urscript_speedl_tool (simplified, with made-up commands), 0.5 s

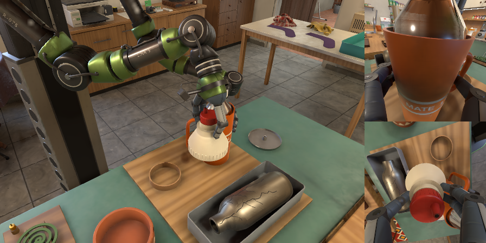R 67 415 548, 0 100 0, -46 0 89, 56, tips 0 -35 145, 12 37 147, -12 38 147. L 106 517 684, -5 19 -98, -100 0 6, 96, tips 0 55 145, 12 -58 146, -12 -58 146. Base. Camera 1520, -1 59 81, 100 1 0

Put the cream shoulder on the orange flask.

right: speedl(in_tool([-0.068, 0.068, -0.195, 0.00, 0.00, -0.40]), a=5)
right: rq_move(173)
right: set_thumb([0.000, 0.000, 0.000])
right: set_index([0.000, 0.000, 0.000])
right: set_middle([0.000, 0.000, 0.000])
left: speedl(in_tool([0.000, 0.000, 0.000, 0.00, 0.00, 0.00]), a=5)
left: rq_move(91)
left: set_thumb([0.000, 0.000, 0.000])
left: set_index([0.000, 0.000, 0.000])
left: set_middle([0.000, 0.000, 0.000])
set_base([0.000, 0.000, 0.000])
